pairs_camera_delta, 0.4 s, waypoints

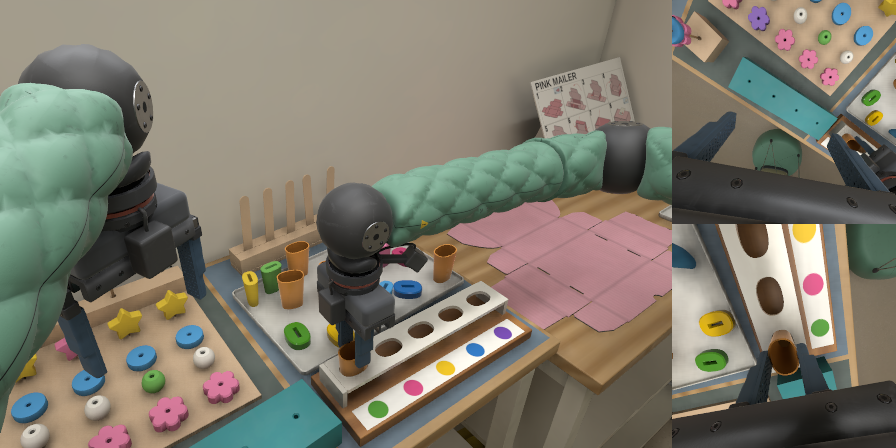R 25 172 684, 2 84 54, 55 44 -71, 31. L -178 92 471, 1 85 53, 53 -46 71, 110. Camera 601, -1 -84 -54

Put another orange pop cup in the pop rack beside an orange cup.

R: position x=+0 y=-1 z=-1 rotation rx=+0.1 ry=-0.7 rz=-0.4 grip=+17 | L: position x=+0 y=+0 z=+0
